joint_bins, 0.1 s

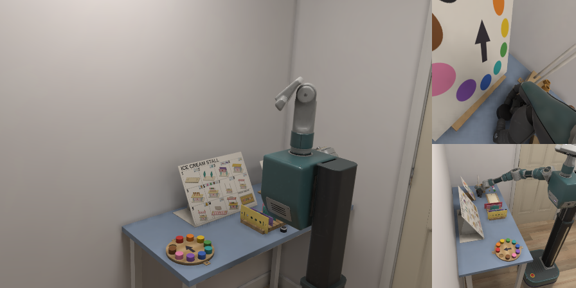R joints 52 56 -74 43 47 -45 84, 563 -631 -3, 11 2 -99, 29 -96 1, 16, tips 17 24 107, 17 67 109, 7 43 74, -10 40 66, -21 39 60. Torso joints 751. Base. Camera -730 1030 910, 73 -62 -28, -64 -77 4

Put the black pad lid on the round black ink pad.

128 130 128 131 127 127 129 6 129 130 127 129 126 127 128 128 127 128 128 126 128 128 126 128 128 128 128
